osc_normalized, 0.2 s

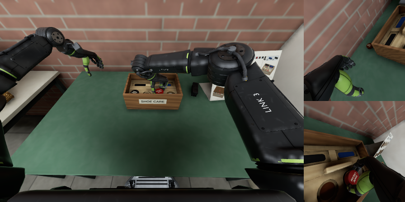R 548 -41 114, -10 -8 -99, 62 -78 0, 43, tips 15 16 124, 24 73 125, 6 76 125, -10 43 56, -22 42 51. L 630 329 200, 0 0 -100, -91 42 0, 75, tips 15 -2 125, 21 -92 125, 4 -92 125, -13 -92 122, -27 -92 108. Base. Head 0 49. Camera 102 2 529, 66 0 -75, 0 -100 0

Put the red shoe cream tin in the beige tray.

[0.000, 0.004, -0.006, 0.000, 0.000, 0.000, 0.42, 0.000, 0.000, 0.000, 0.000, 0.000, 0.000, 0.000, 0.000, 0.000, 0.000, 0.000, 0.000, 0.000, 0.000, 0.000, 0.000, 0.000, 0.000, 0.000, 0.000, 0.000, -0.57, 0.000, 0.000, 0.000, 0.000, 0.000, 0.000, 0.000, 0.000, 0.000, 0.000, 0.000, 0.000, 0.000, 0.000, 0.000, 0.000, 0.000, 0.000, 0.000, 0.000]
